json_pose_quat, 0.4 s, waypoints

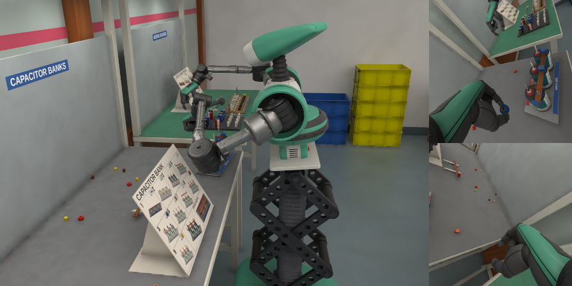R 524 -497 223, 1 0 -100, 76 65 1, 16, tips 15 25 124, 15 69 125, 6 44 74, -10 40 66, -21 39 59. L 400 -85 203, 0 -1 -100, -62 79 -1, 8, tips 17 -30 125, 15 -62 125, 7 -45 63, -10 -43 56, -22 -42 51. Base. Camera 58 1493 784, 15 -92 -36, -99 -15 -3
{"right": {"position": [0.524, -0.497, 0.223], "rotation": [0.007, 0.420, 0.908, 0.002], "gripper": 0.016, "thumb": [0.015, 0.025, 0.124], "index": [0.015, 0.069, 0.125], "middle": [0.006, 0.044, 0.074], "ring": [-0.010, 0.040, 0.066], "little": [-0.021, 0.039, 0.059]}, "left": {"position": [0.400, -0.085, 0.203], "rotation": [0.004, 0.326, -0.945, 0.005], "gripper": 0.008, "thumb": [0.017, -0.030, 0.125], "index": [0.015, -0.062, 0.125], "middle": [0.007, -0.045, 0.063], "ring": [-0.010, -0.043, 0.056], "little": [-0.022, -0.042, 0.051]}, "base": [0.000, 0.000, 0.000]}

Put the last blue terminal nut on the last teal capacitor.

{"right": {"ring": [-0.010, 0.040, 0.065]}, "left": {"position": [0.340, -0.154, 0.180], "rotation": [0.004, 0.297, -0.955, 0.003], "gripper": 0.000, "thumb": [0.018, -0.042, 0.122], "index": [0.017, -0.051, 0.122], "ring": [-0.011, -0.043, 0.056]}}
